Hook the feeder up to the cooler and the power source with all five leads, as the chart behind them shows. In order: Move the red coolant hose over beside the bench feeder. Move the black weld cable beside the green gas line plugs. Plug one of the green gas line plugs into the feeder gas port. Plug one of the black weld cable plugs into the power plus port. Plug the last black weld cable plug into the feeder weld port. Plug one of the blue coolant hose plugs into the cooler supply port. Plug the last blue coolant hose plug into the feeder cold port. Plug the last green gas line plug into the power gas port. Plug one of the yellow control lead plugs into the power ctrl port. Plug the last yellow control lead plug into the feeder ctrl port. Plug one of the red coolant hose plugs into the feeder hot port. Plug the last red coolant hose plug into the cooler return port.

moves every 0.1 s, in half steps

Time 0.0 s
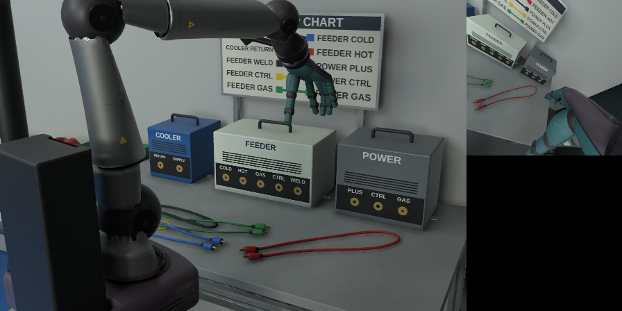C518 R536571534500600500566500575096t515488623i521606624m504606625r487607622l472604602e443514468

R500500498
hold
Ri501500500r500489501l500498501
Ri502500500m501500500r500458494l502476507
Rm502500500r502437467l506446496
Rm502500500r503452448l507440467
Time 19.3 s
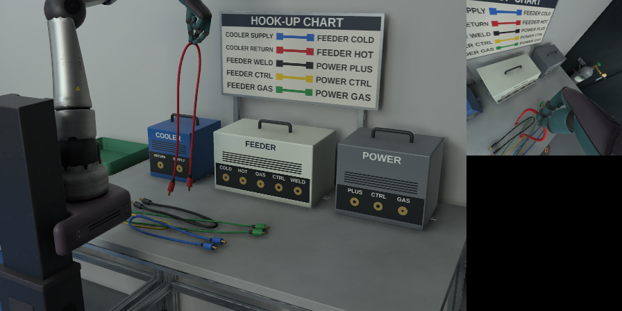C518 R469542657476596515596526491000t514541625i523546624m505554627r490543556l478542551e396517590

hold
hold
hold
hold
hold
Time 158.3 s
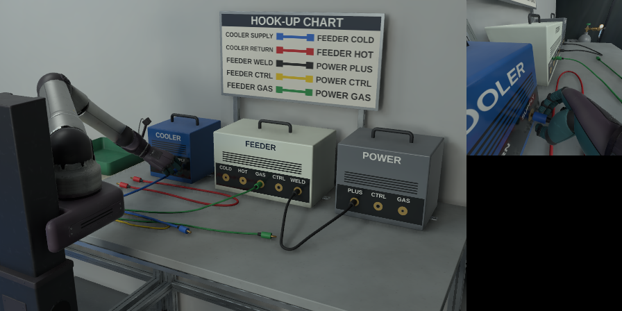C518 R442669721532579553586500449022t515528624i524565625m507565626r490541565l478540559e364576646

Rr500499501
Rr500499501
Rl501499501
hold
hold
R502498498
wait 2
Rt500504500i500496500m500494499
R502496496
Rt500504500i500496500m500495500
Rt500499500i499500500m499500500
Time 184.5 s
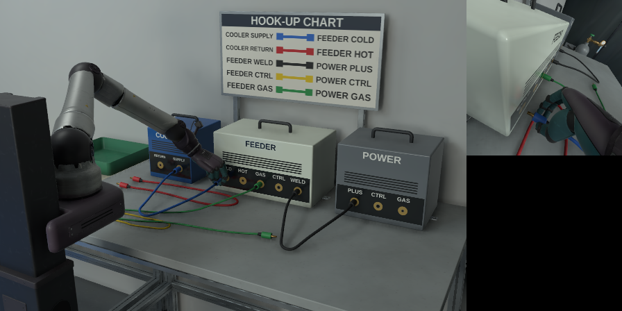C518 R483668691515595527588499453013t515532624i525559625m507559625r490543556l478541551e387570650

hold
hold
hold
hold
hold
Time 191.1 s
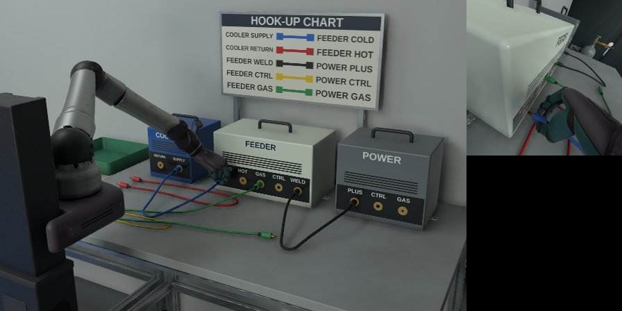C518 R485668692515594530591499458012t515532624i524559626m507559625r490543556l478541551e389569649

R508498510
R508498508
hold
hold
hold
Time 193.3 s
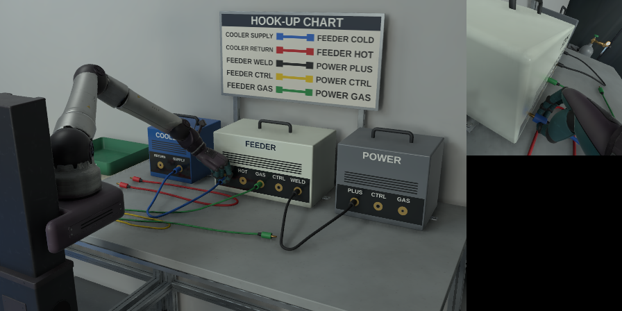C518 R487668695515594529589499455012t514532624i524559626m507559625r490543556l478541551e391571650

R494496496
R498496500
R502498502
R506498506
R508500510500500500500
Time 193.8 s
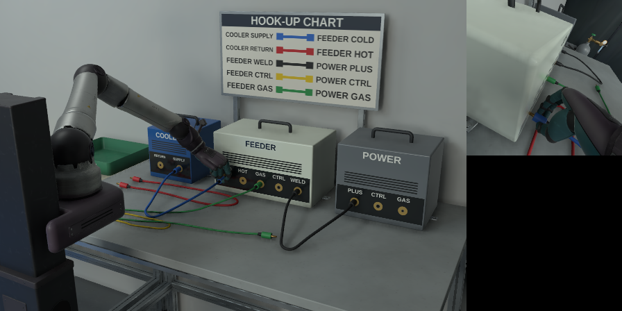C518 R486668695515595527588500453012t515532624i524559626m507559625r490543556l478541551e391571650

R508498510
hold
hold
hold
hold
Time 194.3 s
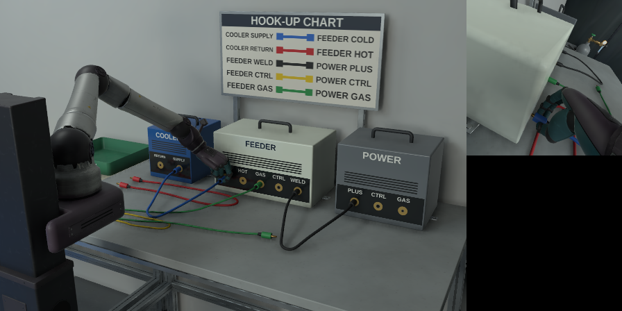C518 R487668696515595527588500452012t514532624i524559626m507559625r490543556l478541551e392572651

R498502496518502489500t502513496i499494498m499494497
R494506492533504481500t500501500i500499500m500499500
R490510488549506472500t500498500i500502500m500502500
R490510486551506472500t500496500i500504500m500504500
R492508488539506479500t500496500i500504500m500504500
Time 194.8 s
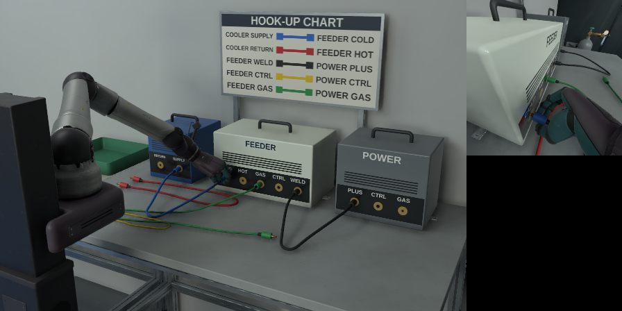C518 R486669696526586545587500450018t514529624i524562626m506562625r490543556l478541551e382577651

R496502492524504487500t500498500i500503500m500503500
hold
Ri500502500r500500501l500500501
Rr500498504
Rt501501500i500500499r500499503l501498505
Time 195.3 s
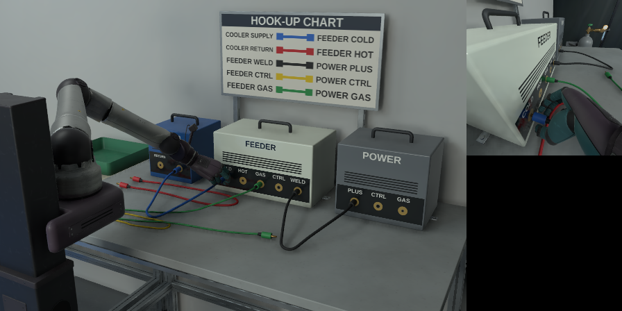C518 R486669695532579553586500449024t514527624i524566626m506565625r490542558l478541552e376582652

Rr500498506l500499503
Rl501498504
Rr500500504l501498503
Rr500500502l501499503
Rr500500502
hold
Rt500505500i500496500m500495500r500500501l500501501
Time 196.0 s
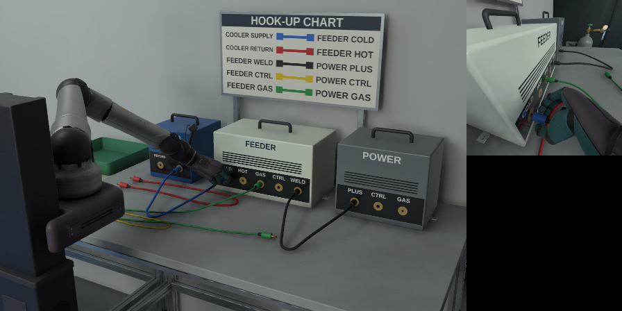C518 R486669695532579553586500448022t515528624i524565625m506565625r490540565l479539559e376582651

hold
R502500498t500505500i499496500m500495500l500500501
Rt500499500i499496500m500499500
Rt500507498i499498499m500496498
Rt502522492i499492497m499490495r500500498l500500498
Rt504534485i498486494m499485492r500500497l501500497
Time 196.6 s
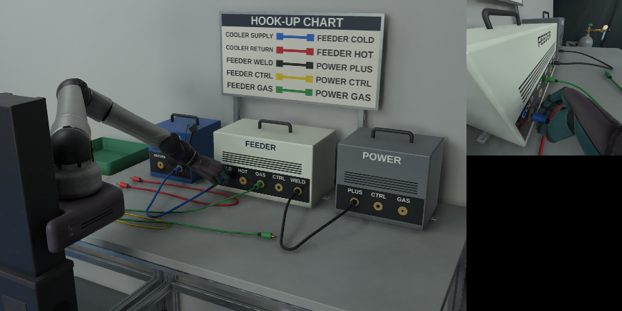C518 R486669695532579553586500449013t515533624i524560625m506560625r490540565l479539559e376582652

Rt504535483i497484494m499483492r500500497
Rt504534484r500500497l501501497
Rr500500497
Rm498483491r500500497l500500498
Rr500500497l500500498
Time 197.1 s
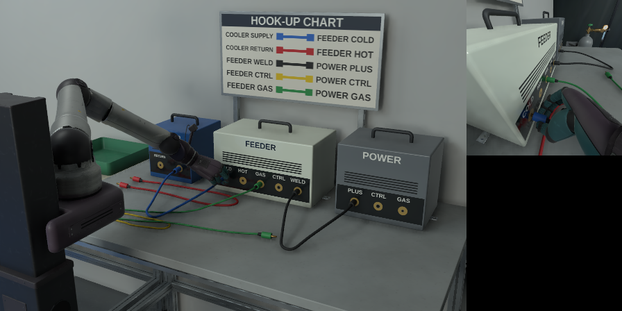C518 R486669696532579553586500449012t515534624i523561625m505560625r490540560l479539555e376582652

hold
R502498500498498502500r500501497l500501498
R504496502494498504500
R506496508492500504500
R508496512494504504500r499501499l500501499
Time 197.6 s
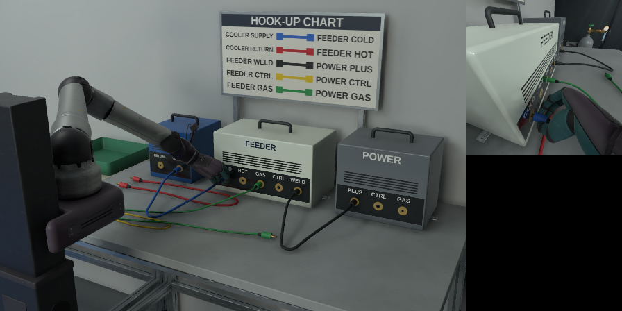C518 R486669696530581551586500449012t514534624i522560625m503560625r490541557l479541552e378580652

R509496516496508502500
R509496518498508502500
R511498522498510502500r500502499
R511498524500510500500
hold
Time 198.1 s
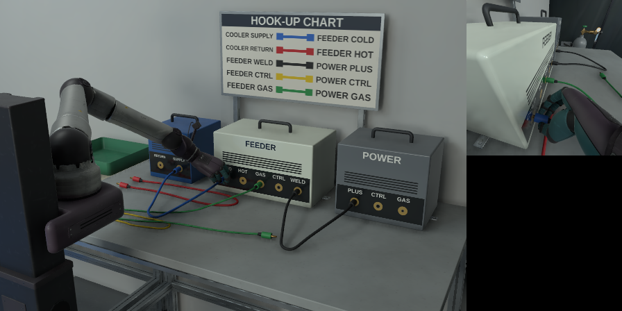C518 R487668697532583546582500443011t510534623i522560625m503561625r490543556l478541551e379582652

Re510506504
R507500518502500500500
hold
hold
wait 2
R509500518502496500500
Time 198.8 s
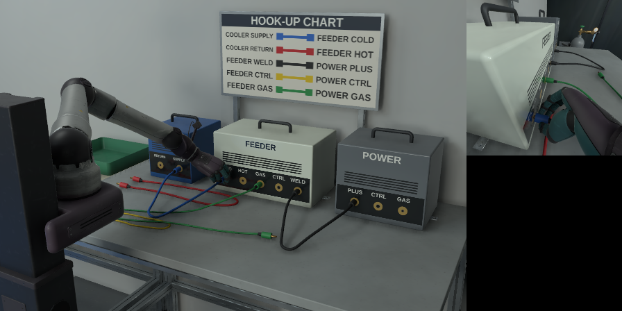C518 R487668697533583545581500442011t509534623i522560625m503561625r490543556l478541551e380582652

R509498520
hold
hold
R506500514
hold
hold
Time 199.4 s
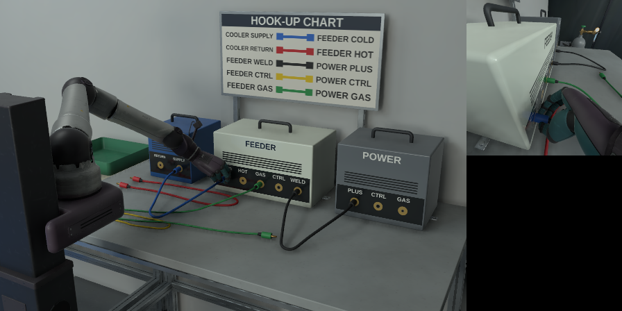C518 R487668698532583546582500443011t510534623i522560625m503561625r490543556l478541551e381581652

hold
hold
R500500502502492500500
R496498490502486500500
R496498488
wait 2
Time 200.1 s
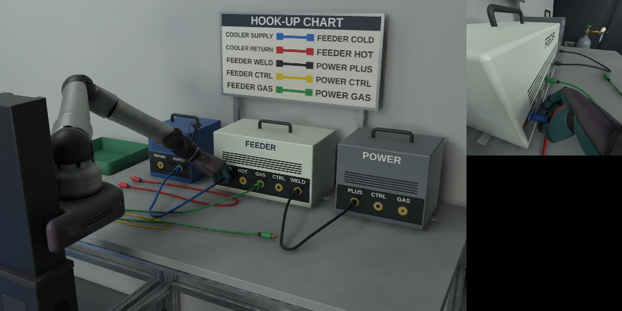C518 R487668697530582548585500447012t513534624i522560625m503561625r490543556l478541551e380579652

hold
Rt505533484
R498498494500500500500
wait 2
R498494490t502526489i499488495m502486493
R496490486t501509497i500496498m501495498
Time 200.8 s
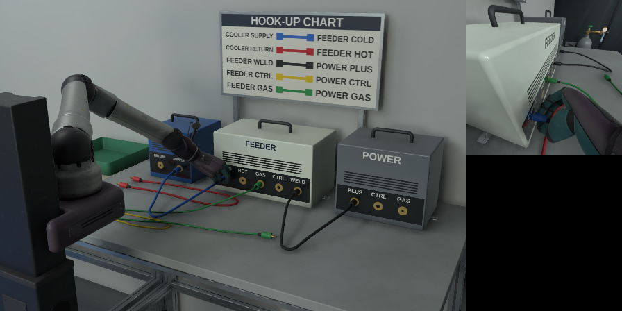C518 R487668697530582549585500448012t513534624i523561625m504561625r490543556l478541551e380579652

R491478480t500499500i500501500m499501500
R487466474t499497500i499503500m499503500
R483450465t499495500i499506501m499504500
R477442461498500502500t500494500i500504500m501505500r500498504l500499502
R470438447494500504500t501496500i501502500m502503499r500499503l500498505
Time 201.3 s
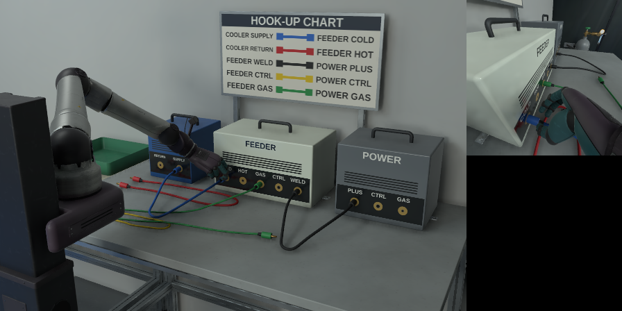C518 R484662692530582548585500448022t513529624i522566625m503565626r490543557l478541552e377572649

R464442437490500506500i501501500m503501500r500498506l500499504
R464452435488500506500r500499504
R468466443488500506500r500500504l501500502
R479480461t501500501r500500502
Rr500500502l500500502
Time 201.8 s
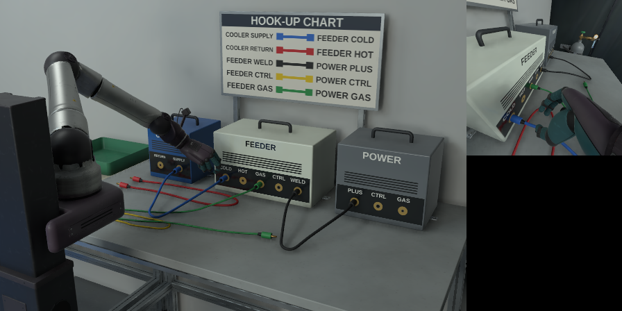C518 R477653682526586543585500448025t514527624i523566625m506567626r490541563l479540557e373560642

R498496490498500502500r500500502l500500502
R500498494r500500502
Rr500499501
Rr500499501l501499501
B500499500
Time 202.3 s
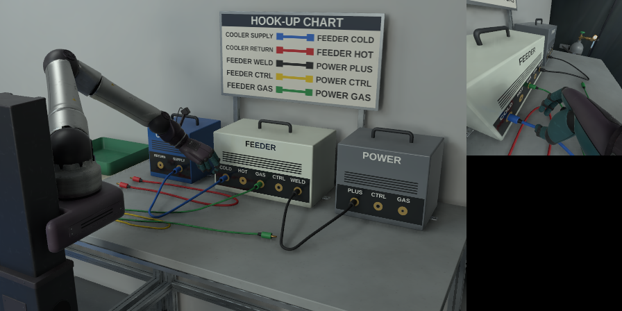C518 R477653681526587542585500448025t515527625i523566625m506567626r490540566l479539559e373559642

B500493500
B500481500
B499466500
B499454499
B499444499
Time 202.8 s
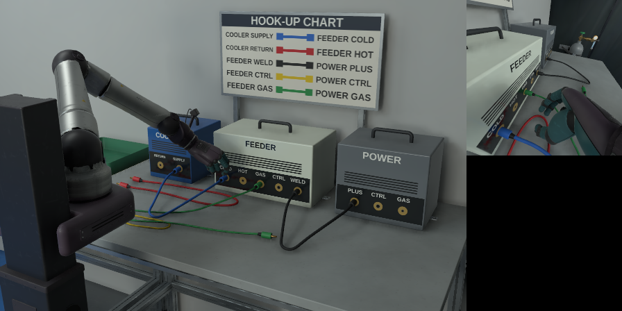C518 R488653674526587542585500448025t515527625i523566625m506567626r490540566l479539560e384558635

B499438499
B499435500
B499436500
B499440500
B500447499
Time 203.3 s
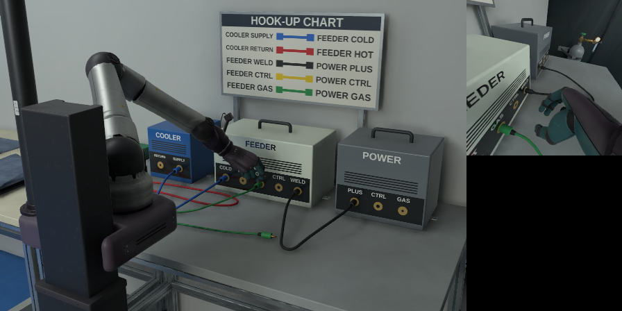C518 R516653657526587542585500448025t515527625i523566625m506567626r490540566l479539560e411559618

B500457499
B500470500
B499484500
hold
hold
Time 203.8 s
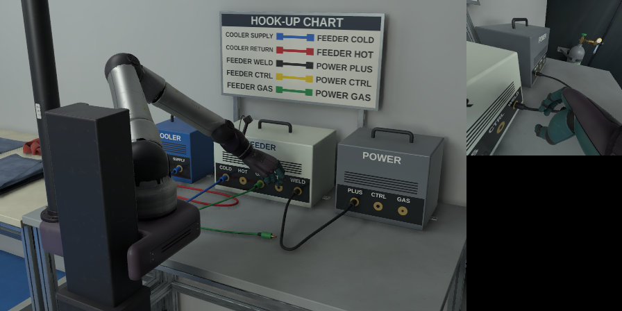C518 R528653649526587542585500448025t515527625i523566625m506567626r490540566l479539560e423559611

hold
hold
hold
hold
hold
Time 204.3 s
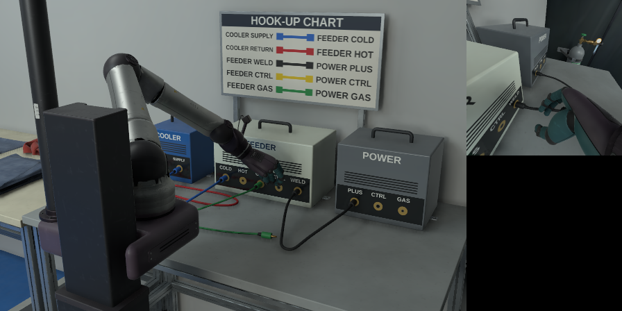C518 R528653650526587542585500448025t515527625i523566625m506567626r490540566l479539560e423559611

hold
R495500484500512500500
R491500470498526500500
R482502455496544500500
R478504445494556500500
R476506437492564500500
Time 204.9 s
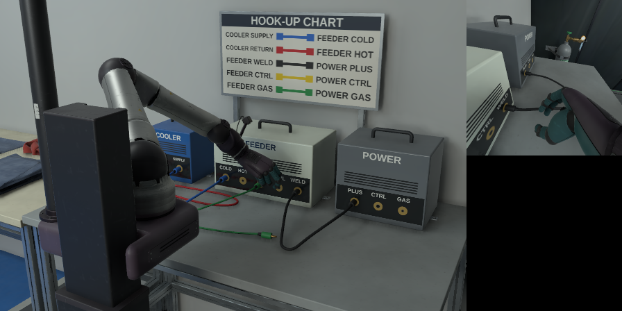C518 R526653644533588535574499433025t515527625i523566625m506567626r490540566l479539560e419563612

R476506433492568502500
R476506431492568502500
R476508431494570502500
R476512433494570504500
R478516435494570504500
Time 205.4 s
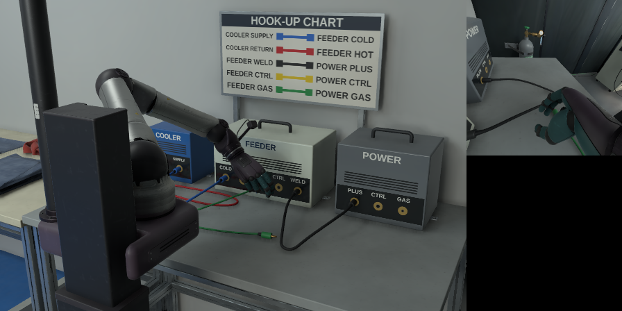C518 R521655631543589513537496407025t515527625i523566625m506567626r490540566l479539560e417570614

R480522437494570506500
R482526439494570506500
R484532440494570506500
R484536442496570506500
R486538446496566506500
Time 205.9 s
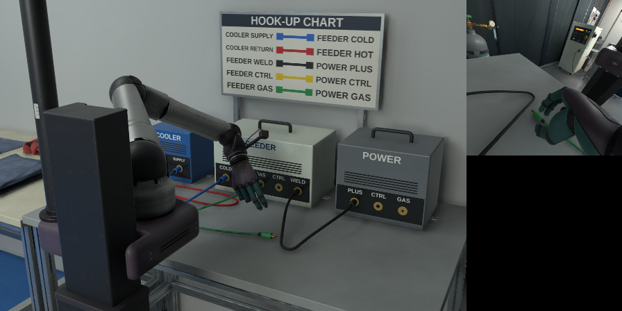C518 R518660618541591490491493401025t515527625i523566625m506567626r490540566l479539560e425576619

R488538452498560506500
R491534460498550506500
R493528470498538506500
R495518480500524504500
hold
